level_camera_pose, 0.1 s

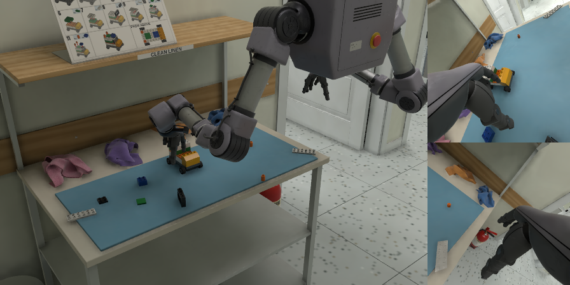R 416 697 1847, 0 100 0, -61 0 80, 96, tips 15 -12 123, 26 105 124, 5 106 125, -16 106 122, -40 102 103. L -144 801 1516, -1 100 0, -21 0 -98, 58, tips 15 2 124, 25 -98 126, 5 -43 74, -11 -40 66, -27 -38 60. Base. Camera 935, -1 44 90, 100 1 0
R604674712500600500439500580096t500500500i500500500m500500500r500500500l500500500 L464700629499600500479500402058t500500500i500500500m500500500r500500500l500500500 B500500500

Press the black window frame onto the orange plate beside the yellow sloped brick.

R604674712501600500439500580096 L464702620499600500495500400047t500488501i499511501m500500499r500500499l500499500
